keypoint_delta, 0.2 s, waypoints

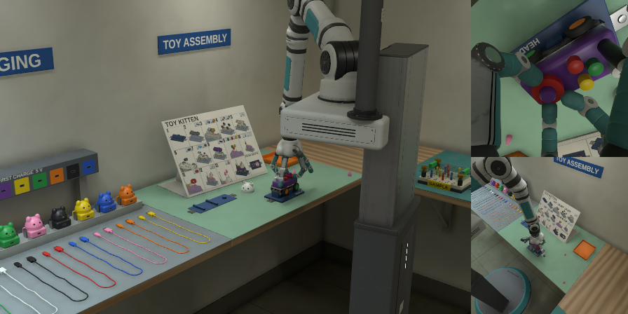R 201 745 2094, 0 100 0, -78 0 63, 28, tips 0 -25 132, 102 -33 138, 12 17 132, -12 17 132, -102 -33 138. Base. Camera 811, 0 30 95, 100 0 0

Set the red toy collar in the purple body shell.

R500500499503501498496501504t500499500i500500500m500501500r500501500l500500500 B500500500
